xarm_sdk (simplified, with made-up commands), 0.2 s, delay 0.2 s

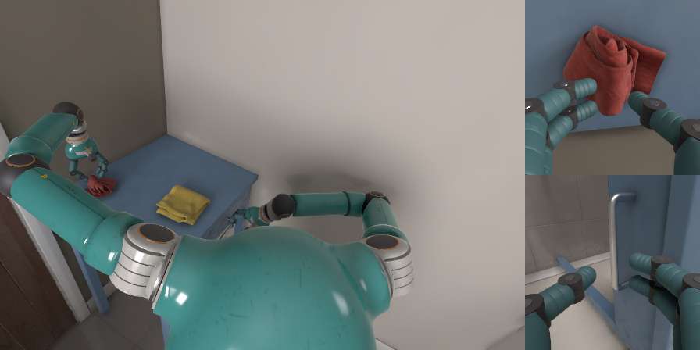R 424 34 781, 30 49 -82, 43 70 57, 30, tips 0 -24 146, 12 23 146, -12 23 147. L 557 551 869, 6 -5 -100, -69 72 -8, 28, tips 0 23 145, 12 -22 147, -12 -22 146. Base. Camera -223 123 1530, 78 -16 -60, -8 -98 16
right.set_servo_cartesian([423.6, 34.5, 780.5, 145.0, 0.1, 148.5])
right.set_gripper_position(201)
right.move_thumb(0.0, -24.0, 145.6)
right.move_index(11.5, 23.0, 146.4)
right.move_middle(-11.5, 23.1, 146.7)
left.set_servo_cartesian([557.4, 551.4, 869.0, -175.4, 0.3, -136.2])
left.set_gripper_position(190)
left.move_thumb(0.0, 23.2, 145.5)
left.move_index(11.5, -22.4, 146.7)
left.move_middle(-11.5, -21.7, 146.3)
base.move(0.0, 0.0, 0.0)

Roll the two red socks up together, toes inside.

right.set_servo_cartesian([423.8, 34.4, 780.5, 145.0, 0.1, 148.5])
right.set_gripper_position(202)
right.move_thumb(0.0, -24.1, 145.6)
right.move_index(11.5, 23.1, 146.4)
right.move_middle(-11.5, 23.2, 146.7)
left.set_servo_cartesian([588.9, 519.7, 878.9, -198.5, 0.2, -136.2])
left.set_gripper_position(201)
left.move_thumb(0.0, 23.8, 145.2)
left.move_index(11.5, -23.6, 146.5)
left.move_middle(-11.5, -22.7, 146.2)
base.move(0.1, 0.0, 0.0)
